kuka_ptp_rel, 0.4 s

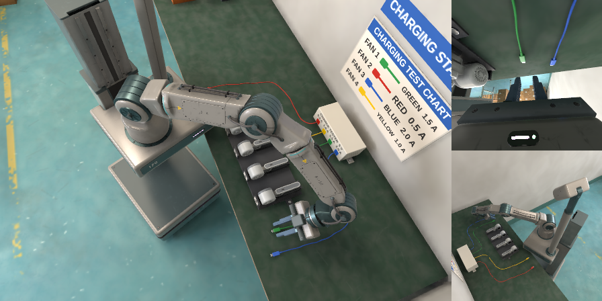R joints -33 69 -25 58 -5 87 137, 612 120 61, -32 -60 -74, 88 -47 0, 24. Torso joints 480. Base. Camera 592 -161 991, -30 32 -90, 65 76 6

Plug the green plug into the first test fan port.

PTP_REL {A1 -0.71, A2 2.67, A3 0.52, A4 -1.88, A5 0.11, A6 -1.07, A7 0.50}
